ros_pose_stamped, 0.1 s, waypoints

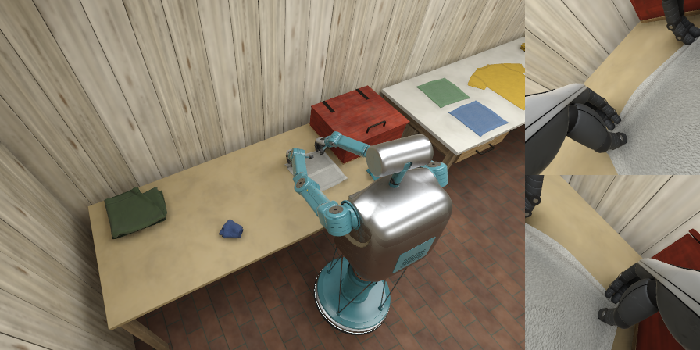R 688 -118 817, 0 0 -100, 100 -1 0, 20, tips 15 29 125, 21 64 125, 4 64 125. L 686 81 817, 1 0 -100, -99 11 -1, 16, tips 15 -30 125, 21 -62 126, 4 -60 126. Base. Camera -389 737 2299, 57 -24 -78, -44 -90 -4
right_pose: {position: {x: 0.6883, y: -0.1179, z: 0.8169}, orientation: {x: -0.710, y: -0.705, z: 0.000, w: 0.001}}
right_gripper: {position: 0.0197}
right_thumb: {thumb_x: 0.0146, thumb_y: 0.0293, thumb_z: 0.1245}
right_index: {index_x: 0.0209, index_y: 0.0641, index_z: 0.1253}
right_middle: {middle_x: 0.0042, middle_y: 0.0638, middle_z: 0.1249}
left_pose: {position: {x: 0.6864, y: 0.0814, z: 0.8172}, orientation: {x: -0.665, y: 0.746, z: -0.004, w: 0.002}}
left_gripper: {position: 0.0159}
left_thumb: {thumb_x: 0.0150, thumb_y: -0.0301, thumb_z: 0.1248}
left_index: {index_x: 0.0210, index_y: -0.0619, index_z: 0.1257}
left_middle: {middle_x: 0.0045, middle_y: -0.0602, middle_z: 0.1257}
base: {forward: 0.0000, left: 0.0000, turn_left: 0.000}

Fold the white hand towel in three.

right_pose: {position: {x: 0.6848, y: -0.1188, z: 0.8129}, orientation: {x: -0.710, y: -0.704, z: 0.003, w: 0.000}}
right_gripper: {position: 0.0111}
right_thumb: {thumb_x: 0.0146, thumb_y: 0.0343, thumb_z: 0.1245}
right_index: {index_x: 0.0209, index_y: 0.0591, index_z: 0.1252}
right_middle: {middle_x: 0.0042, middle_y: 0.0598, middle_z: 0.1249}
left_pose: {position: {x: 0.6825, y: 0.0828, z: 0.8132}, orientation: {x: -0.666, y: 0.746, z: 0.000, w: -0.001}}
left_gripper: {position: 0.0048}
left_thumb: {thumb_x: 0.0149, thumb_y: -0.0361, thumb_z: 0.1248}
left_index: {index_x: 0.0210, index_y: -0.0559, index_z: 0.1257}
left_middle: {middle_x: 0.0045, middle_y: -0.0542, middle_z: 0.1257}
base: {forward: 0.0001, left: 0.0000, turn_left: 0.001}
